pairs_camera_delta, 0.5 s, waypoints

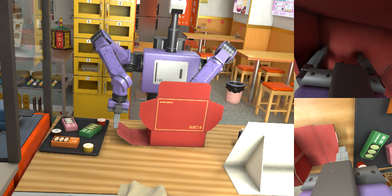R -147 126 1418, -16 94 31, -98 -12 -15, 0. L 179 184 1477, -8 95 32, -99 -4 -11, 93. Base. Camera 650, 8 -94 -32

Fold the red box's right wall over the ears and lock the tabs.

R: position x=+38 y=-10 z=-1 rotation rx=+1.3 ry=+3.8 rz=-10.5 | L: position x=+1 y=+12 z=+5 rotation rx=+0.4 ry=+0.2 rz=-0.7 grip=+1 | base forward=+0 left=+0 turn_left=+0.0
